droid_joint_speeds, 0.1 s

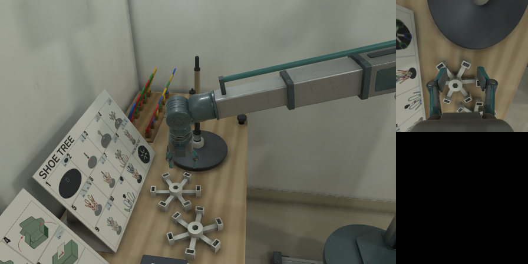R joints -11 78 161 165 -11 -80 -85, 809 96 79, 1 -20 -98, -99 -13 1, 64. Torso joints 705. Base. Camera 652 834 749, 12 -80 -59, -99 -14 -1

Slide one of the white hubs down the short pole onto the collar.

[-0.05, -0.05, 0.023, 0.023, 0.29, 0.09, -0.07, 0.34, 0.000, 0.000, 0.000, 0.00]
